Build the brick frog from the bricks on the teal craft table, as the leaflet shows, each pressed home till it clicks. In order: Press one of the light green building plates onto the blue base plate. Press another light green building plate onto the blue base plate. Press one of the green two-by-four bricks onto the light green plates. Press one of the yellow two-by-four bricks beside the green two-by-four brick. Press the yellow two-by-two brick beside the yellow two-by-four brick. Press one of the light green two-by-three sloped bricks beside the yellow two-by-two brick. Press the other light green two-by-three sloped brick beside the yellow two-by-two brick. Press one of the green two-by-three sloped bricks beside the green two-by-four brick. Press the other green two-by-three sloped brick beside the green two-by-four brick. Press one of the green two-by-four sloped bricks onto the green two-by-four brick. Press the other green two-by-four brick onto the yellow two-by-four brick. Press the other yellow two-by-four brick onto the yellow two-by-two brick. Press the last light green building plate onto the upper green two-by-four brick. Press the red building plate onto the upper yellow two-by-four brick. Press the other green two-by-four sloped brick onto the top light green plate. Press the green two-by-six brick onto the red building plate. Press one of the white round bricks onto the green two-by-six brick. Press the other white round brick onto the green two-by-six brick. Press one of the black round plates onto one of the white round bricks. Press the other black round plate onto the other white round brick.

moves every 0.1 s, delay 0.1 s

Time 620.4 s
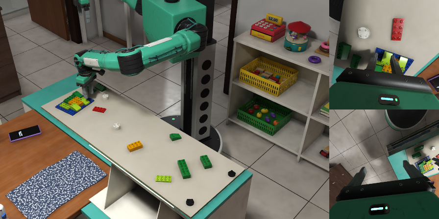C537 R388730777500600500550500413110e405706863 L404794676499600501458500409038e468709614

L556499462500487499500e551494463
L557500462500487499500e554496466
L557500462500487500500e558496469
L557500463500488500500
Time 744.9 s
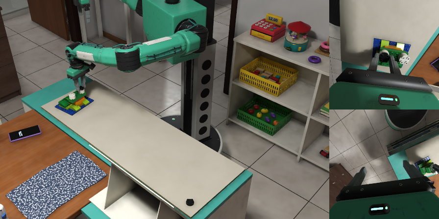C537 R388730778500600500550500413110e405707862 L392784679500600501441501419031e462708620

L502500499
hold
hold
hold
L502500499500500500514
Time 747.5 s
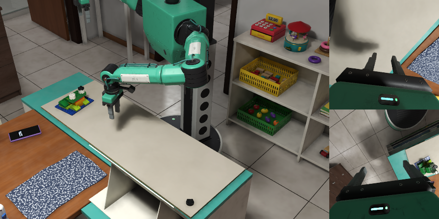C537 R388730777500600500550500413110e405707862 L444778611499600501462501407045e533706585

L542500448500495500500
L542500448499495500500
L542499449499495500500e538506506
L541499449500494499500e534504507
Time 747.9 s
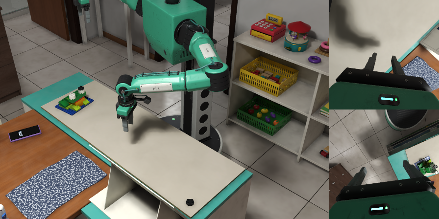C537 R388730777500600500550500413110e405707862 L461778589499600501469501405045e554710585

L541499448500494500500e532505508
L541500448499495500500
L541499448499495500500
L542499449500494499500
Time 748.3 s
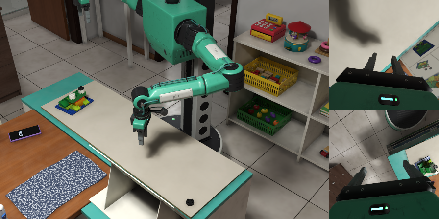C537 R388730777500600500550500413110e405707862 L478778566499600501477501403045e569713589

L542499449500494499500
L541500449499495500500
L541500449499495500500
L541501449499494500500
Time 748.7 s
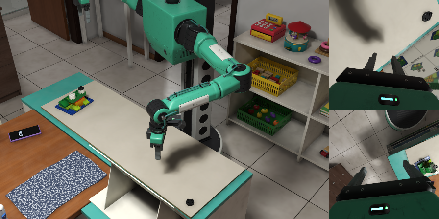C537 R388730777500600500550500413110e405707862 L495778544500600501485501401045e575715591

L540504449499494499500
L539510449499495499500e487497496
L538516451499495500500e481498493
L533525458499496500500e478500492
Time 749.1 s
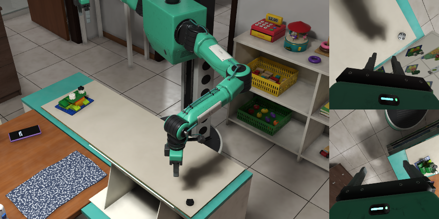C537 R388730777500600500550500413110e405707862 L512781522500600501493501400045e574715591

L526532467499497500500
L515531480499498500500
L506526491
L501514498
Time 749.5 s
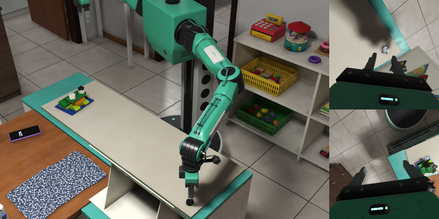C537 R388730777500600500550500413110e405707862 L523793507500600501498501400045e566717588

L499504501
hold
hold
hold
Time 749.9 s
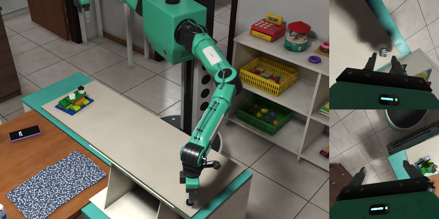C537 R388730777500600500550500413110e405707862 L523797507500600501498500400045e564718587

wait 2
L499498503
hold
L499498502
hold
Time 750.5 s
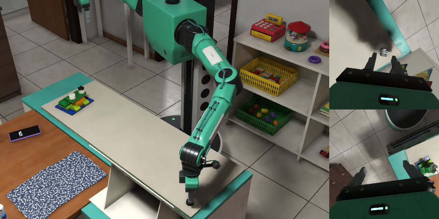C537 R388730777500600500550500413110e405707862 L523797507500600500498500400045e564718587

hold
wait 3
L500510502
L500521502
L500521501
